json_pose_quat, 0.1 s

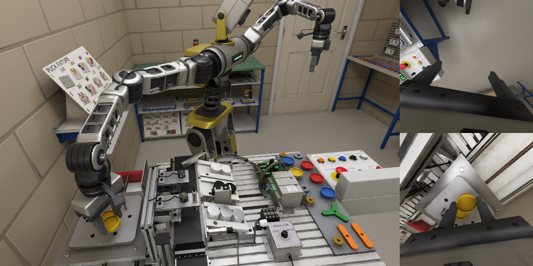R 106 -764 990, 0 0 -100, 12 -99 0, 45. L 396 244 1162, 0 0 -100, 0 100 0, 110. Base. Camera 520 -954 1485, -47 71 -53, 85 53 -4
{"right": {"position": [0.106, -0.764, 0.990], "rotation": [0.000, -0.998, -0.062, 0.001], "gripper": 0.045}, "left": {"position": [0.396, 0.244, 1.162], "rotation": [0.000, 0.000, 1.000, 0.000], "gripper": 0.110}, "base": [0.000, 0.000, 0.000]}

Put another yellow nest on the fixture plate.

{"right": {"position": [0.107, -0.763, 0.973], "rotation": [0.000, -0.998, -0.057, 0.000], "gripper": 0.036}}
